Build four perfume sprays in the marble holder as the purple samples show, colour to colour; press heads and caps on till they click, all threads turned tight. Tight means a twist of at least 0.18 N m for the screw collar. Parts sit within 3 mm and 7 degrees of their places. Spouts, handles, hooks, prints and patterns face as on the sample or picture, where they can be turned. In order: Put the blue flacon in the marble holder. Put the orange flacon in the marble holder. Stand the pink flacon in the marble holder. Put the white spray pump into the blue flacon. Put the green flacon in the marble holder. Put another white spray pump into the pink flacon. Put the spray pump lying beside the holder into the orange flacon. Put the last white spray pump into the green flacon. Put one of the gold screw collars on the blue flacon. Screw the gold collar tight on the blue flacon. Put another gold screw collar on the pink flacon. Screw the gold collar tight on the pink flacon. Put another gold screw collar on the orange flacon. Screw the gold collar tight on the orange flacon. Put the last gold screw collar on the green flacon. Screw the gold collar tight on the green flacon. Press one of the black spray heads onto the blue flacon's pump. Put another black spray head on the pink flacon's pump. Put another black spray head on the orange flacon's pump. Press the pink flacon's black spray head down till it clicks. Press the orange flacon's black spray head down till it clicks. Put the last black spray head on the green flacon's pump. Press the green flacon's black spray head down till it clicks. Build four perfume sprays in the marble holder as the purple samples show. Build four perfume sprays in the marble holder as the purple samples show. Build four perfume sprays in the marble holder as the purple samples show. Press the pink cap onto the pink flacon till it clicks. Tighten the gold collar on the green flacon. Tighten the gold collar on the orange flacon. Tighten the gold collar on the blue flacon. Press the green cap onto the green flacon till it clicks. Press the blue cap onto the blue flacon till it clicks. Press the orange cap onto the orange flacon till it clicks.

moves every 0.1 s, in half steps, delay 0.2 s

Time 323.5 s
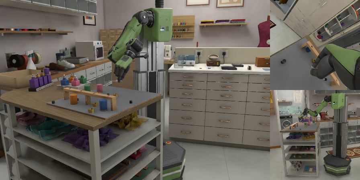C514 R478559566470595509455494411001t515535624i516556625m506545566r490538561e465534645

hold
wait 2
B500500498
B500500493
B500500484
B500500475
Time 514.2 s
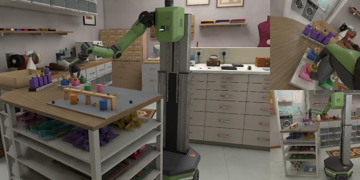C514 R392569651500600500409500541017t515525624i515570625m507543571r490540564e460532700

R500500500t485507500i515493500
Rt490509500i510492500
Rt499510500i502491499
Rt507512499i495488497
Rt510513498i492486496
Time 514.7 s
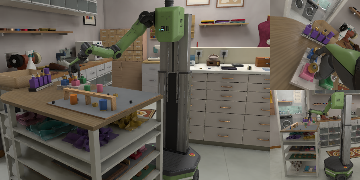C514 R392569651500600500409500541008t498531624i532564626m507543571r490540564e460532700

Rt511508499i493490497
hold
Rt512507499i494490496
Rt513508498i494490496
Rt513509497i493490496
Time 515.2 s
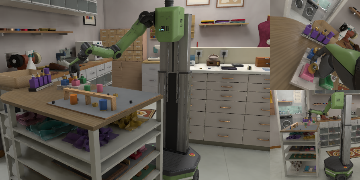C514 R392569651500600500409500541004t502533624i528562626m507543571r490540564e460532700

Rt513511496i493489495
Rt512512496i494488496
Rt511514496i495488496
hold
Rt502499499i497502499
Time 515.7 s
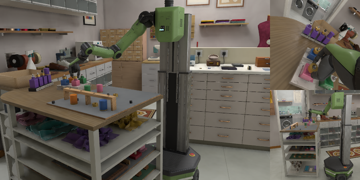C514 R392570651500600500409500541012t511528624i519566626m507543571r490540564e460532700

Rt500496499i499505500
Rt499496499i500505500
R500500500t495497500i505502500
Rt489501500i511499500
Rt485506500i515494500
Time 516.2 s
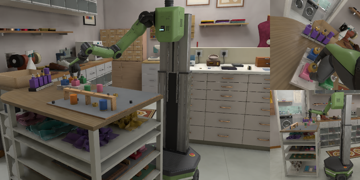C514 R392569651500600500409500541018t515524623i515571625m507543571r490540564e460532700

Rt486508500i512493500
Rt495509500i505492499
Rt504511499i497489498
Rt511514499i493486497
Rt512508499i493489497
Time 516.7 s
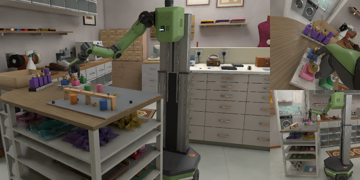C514 R392570651500600500409500541006t498533624i532562625m507543571r490540564e460532700

hold
Rt511507499i493490496
Rt511509498i493490496
Rt512509497i493490495
Rt512510496i493489495
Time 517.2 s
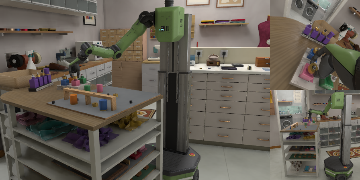C514 R392569651500600499409500541006t503532624i527562626m507543571r490540564e460532700

Rt512512496i494489496
Rt511513496i495488496
Rt510514496
Rt503499500i496501500
Rt501497499i498504500
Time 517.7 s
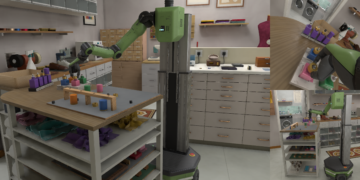C514 R392570651500600500409500541012t513528624i517566625m507543571r490540564e460532700

Rt500496499i499505500
Rt498497500i503504500
Rt491499500i509501500
Rt485504500i514496500
Rt485508500i514492500
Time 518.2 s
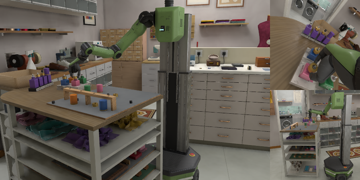C514 R392570651500600500409500541019t514523624i517571625m507543571r490540564e460532700

Rt492509500i508492500
Rt501510500i500490499
R502500501t508513499i493487497
Rt510513498i492486496
Rt511508500i494490497
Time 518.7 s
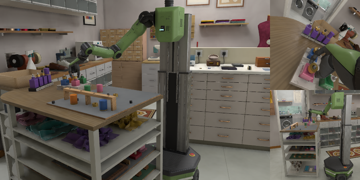C514 R392570651500600500409500541003t499534624i531561625m507543571r490540564e460532700

Rt512507499i494490496
Ri493490496
Rt512508497i493490495
Rt513509497i493489496
Rt512511496i493489496
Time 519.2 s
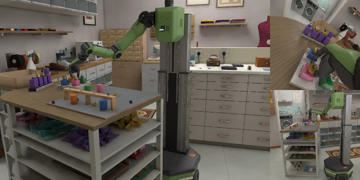C514 R392570651500600500409500541006t503532624i527563626m507543571r490540564e460532700

Rt512512496i494488496
Ri496487496
Rt508515495i498487496
Rt502499500i498502500
Rt500495500i499505500
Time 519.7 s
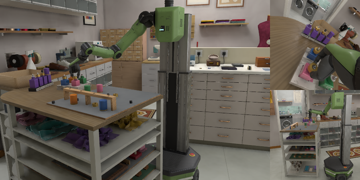C514 R392570651500600500409500541012t514528624i516566625m507543571r490540564e460532700

Rt498495500i500505500
Rt493498500i506502500
R500500500t487502500i512498500
Rt485507500i515493500
Rt489509499i511492499
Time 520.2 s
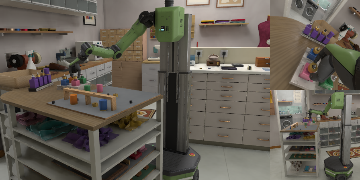C514 R393570651500600500409500541019t511523624i519571625m507543571r490540564e460532700

Rt497510499i503491499
Rt506512499i496489498
Rt510513499i492486497
Rt511508500i493490497
Rt511507499
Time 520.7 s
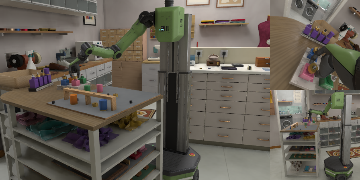C514 R392570651500600500409500542002t500535624i531561625m507543571r490540564e460532700

Rt511507498i494490496
Rt511508498i493489496
Rt512509497i493489495
Rt512511496i493489495
Rt512512496i494488496
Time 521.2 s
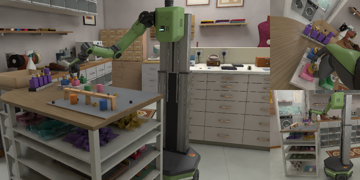C514 R392570651500600500409500541008t505531624i525564626m507543571r490540564e460532700

R501500498i495488496
Rt509515495
Rt502499500i497501500
Rt501496500i499504500
Rt500495500i500505500
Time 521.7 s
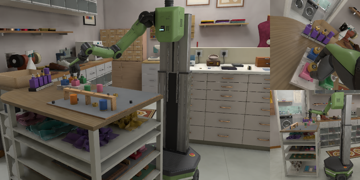C514 R393570651500600500409500541012t516528624i516567625m507543571r490540564e460532700

R500500500t496497500i504503500
Rt490500500i510499500
Rt485505500i514495500
Rt485508499i513492499
Rt493509499i507492499
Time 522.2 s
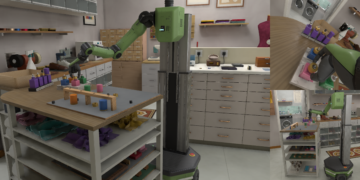C514 R392570651500600500409500541018t508524624i523570625m507543571r490540564e460532700

Rt502511499i498490498
Rt510513499i493487497
Rt510512499i492487497
Rt511507499i494490497
Rt512507499i494490497
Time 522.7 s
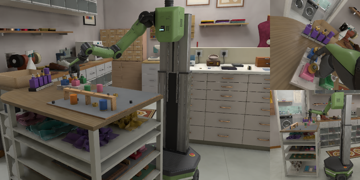C514 R392570651500600500409500541002t500535624i530561625m507543571r490540564e460532700

Rt512508498i493490496
Rt512509497
Rt512510496i493489495
Rt511511496i493488495
Rt511513496i494488496
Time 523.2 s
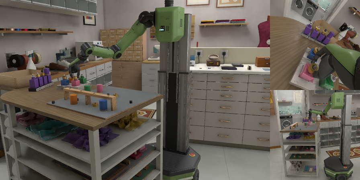C514 R392570651500600499409500541009t506530624i525564626m507543571r490540564e460532700

Ri496487496
Rt508515495
Rt501498500i498503500
Rt499495500i499505500
Rt497496500i501505500
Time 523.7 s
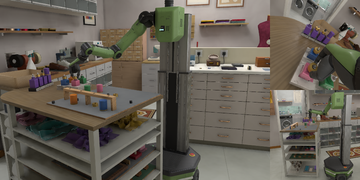C514 R392570651500600500409500541013t516527624i515566625m507543571r490540564e460532700

Rt492499500i507502500
Rt486503500i513497500
Rt485507500i515493500
Rt490508499i510492499
Rt499510499i502491499
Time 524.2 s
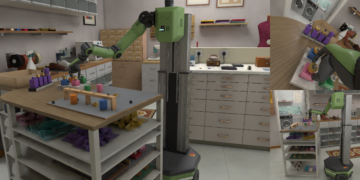C514 R392570651500600500409500541016t504525624i526569625m507543571r490540564e460532700

Rt507513499i495488498
Rt511514498i492486496
Rt511508500i493490497
Rt511507499
Rt512507498i494490496
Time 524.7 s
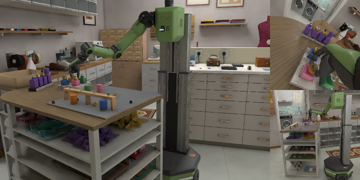C514 R392570651500600499409500541002t500536624i530561625m507543571r490540564e460532700

Rt512508498i493490496
Rt512509497i492489495
Rt512511496i493489495
Rt512512496i495488496
Ri496487496
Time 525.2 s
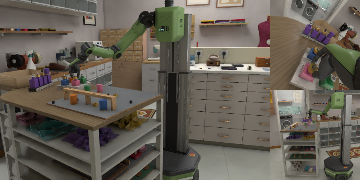C514 R392570651500600500409500541010t507529624i522565625m507543571r490540564e460532700

Rt508515495
Rt502499500i497501500
Rt501496500i499504500
R500500500t500496500i500505500
Rt495497500i505503500
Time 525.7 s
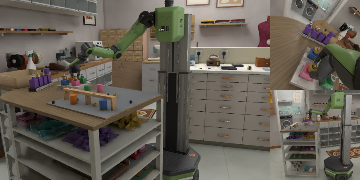C514 R392570651500600500409500541014t515527624i515568625m507543571r490540564e460532700

Rt488501500i511499500
Rt484506500i514494500
Rt486508499i512492499
Rt495509499i505492499
Rt504511499i497489498
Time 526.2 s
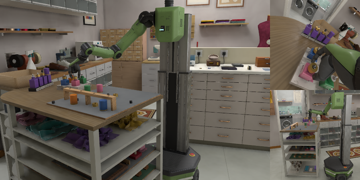C514 R392570651500600500409500541014t501527624i529567625m507543571r490540564e460532700

Rt511513499i493486497
Rt512508500i493489498
Ri494490497
Rt511507499i494490496
Rt511508498i493490496
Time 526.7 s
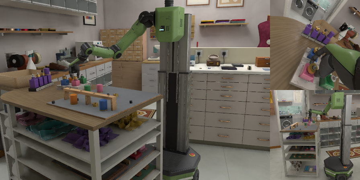C514 R392570651500600499409500541003t502534624i529561626m507543571r490540564e460532700

Rt512509497
Rt513510496i493490495
Rt513511496i494489495
Rt511512496i494488496
Rt510513496i496488496
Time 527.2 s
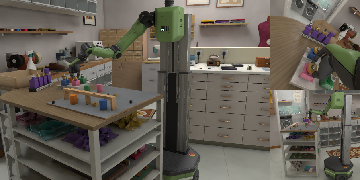C514 R392570651500600500409500541009t508530624i522564625m507543571r490540564e460532700

Rt503498500i496502500
Rt502496500i499504500
Rt501494500i500506500
Rt498496500i503504500
Rt491499500i508501500
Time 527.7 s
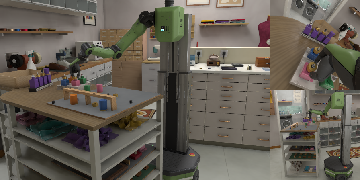C514 R392570651500600500409500541015t515526624i515568625m507543571r490540564e460532700

Rt485504500i513496500
Rt485508500i514493500
Rt491509500i508492500
Rt501511499i500491499
Rt509513498i494488497
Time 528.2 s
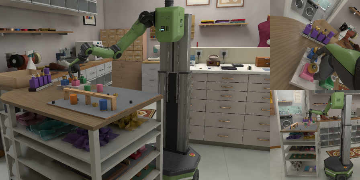C514 R392570651500600500409500541011t498528624i531566625m507543571r490540564e460532700

Rt511513498i493486496
Rt511507500i494490497
R503500500
Rt512507498i493490496
Rt513508498i493490496
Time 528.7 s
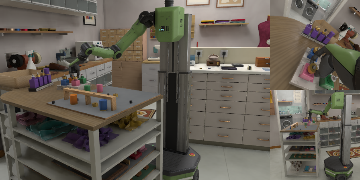C514 R392570651500600499409500541003t501534624i529561625m507543571r490540564e460532700

Rt513509497i492490496
Rt513511496i493489495
Rt512512496i494488496
Ri496487496
Rt508514495i498487496
